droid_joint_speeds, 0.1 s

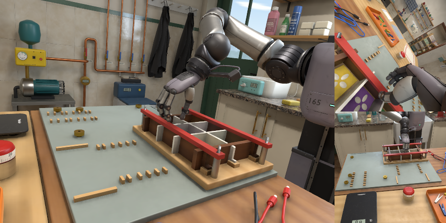R joints 140 55 37 126 67 56 -106, 478 -176 111, -1 -8 -100, 100 -3 0, 30, tips 13 18 105, 18 61 105, 3 60 105, -10 62 102. Torso joints 756. Base. Camera 803 257 261, -55 -80 -25, -83 54 12

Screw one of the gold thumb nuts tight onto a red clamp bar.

[0.12, -0.01, 0.05, -0.01, 0.19, 0.07, -0.10, 0.63, 0.000, 0.000, 0.000, 0.000, 0.000, 0.000, 0.000, 0.000, 0.000, 0.000, 0.000, 0.000, 0.000, 0.000, 0.000, 0.00]
